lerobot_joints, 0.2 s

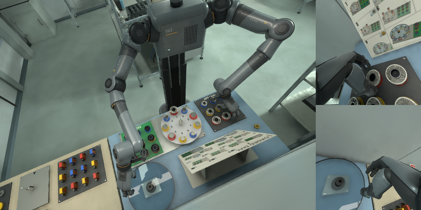R joints 34 49 -34 67 34 -55 47, 696 -451 121, 0 1 -100, 90 -43 -1, 46, tips 16 16 124, 26 77 124, 6 78 125, -13 40 66. L joints 69 57 -107 112 -152 70 -53, 439 199 19, 0 0 -100, -87 -50 0, 62, tips 16 -7 123, 27 -86 125, 6 -86 125, -13 -40 67. Torso joints 848. Base. Camera 829 -240 932, -55 2 -83, 24 96 -14
{"right_j1.pos": 34.4, "right_j2.pos": 49.0, "right_j3.pos": -33.8, "right_j4.pos": 67.0, "right_j5.pos": 33.6, "right_j6.pos": -54.8, "right_j7.pos": 47.0, "right_grip.pos": 47, "right_thumb_x.pos": 16.4, "right_thumb_y.pos": 15.6, "right_thumb_z.pos": 123.8, "right_index_x.pos": 26.3, "right_index_y.pos": 77.3, "right_index_z.pos": 124.5, "right_middle_x.pos": 5.6, "right_middle_y.pos": 77.9, "right_middle_z.pos": 125.0, "right_ring_x.pos": -13.1, "right_ring_y.pos": 39.9, "right_ring_z.pos": 66.3, "left_j1.pos": 68.6, "left_j2.pos": 56.6, "left_j3.pos": -106.7, "left_j4.pos": 111.5, "left_j5.pos": -151.9, "left_j6.pos": 70.0, "left_j7.pos": -53.1, "left_grip.pos": 65, "left_thumb_x.pos": 16.3, "left_thumb_y.pos": -7.2, "left_thumb_z.pos": 123.3, "left_index_x.pos": 27.1, "left_index_y.pos": -85.6, "left_index_z.pos": 124.6, "left_middle_x.pos": 5.6, "left_middle_y.pos": -86.0, "left_middle_z.pos": 124.7, "left_ring_x.pos": -13.1, "left_ring_y.pos": -40.3, "left_ring_z.pos": 66.7, "t1.pos": 848.2, "forward.pos": 0.0, "left.pos": 0.0, "turn_left.pos": 0.0}

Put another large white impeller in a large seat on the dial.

{"right_j1.pos": 34.5, "right_j2.pos": 49.0, "right_j3.pos": -33.8, "right_j4.pos": 66.9, "right_j5.pos": 33.7, "right_j6.pos": -54.7, "right_j7.pos": 47.0, "right_grip.pos": 48, "right_thumb_x.pos": 16.5, "right_thumb_y.pos": 14.9, "right_thumb_z.pos": 123.8, "right_index_x.pos": 25.9, "right_index_y.pos": 77.5, "right_index_z.pos": 124.5, "right_middle_x.pos": 5.6, "right_middle_y.pos": 78.3, "right_middle_z.pos": 124.9, "right_ring_x.pos": -13.3, "right_ring_y.pos": 40.0, "right_ring_z.pos": 65.6, "left_j1.pos": 67.0, "left_j2.pos": 54.7, "left_j3.pos": -106.8, "left_j4.pos": 109.1, "left_j5.pos": -153.2, "left_j6.pos": 69.4, "left_j7.pos": -52.4, "left_grip.pos": 55, "left_thumb_x.pos": 16.3, "left_thumb_y.pos": -13.2, "left_thumb_z.pos": 123.4, "left_index_x.pos": 26.1, "left_index_y.pos": -80.6, "left_index_z.pos": 124.6, "left_middle_x.pos": 5.6, "left_middle_y.pos": -81.0, "left_middle_z.pos": 124.7, "left_ring_x.pos": -13.1, "left_ring_y.pos": -39.8, "left_ring_z.pos": 66.2, "t1.pos": 848.2, "forward.pos": 0.0, "left.pos": 0.0, "turn_left.pos": 0.0}
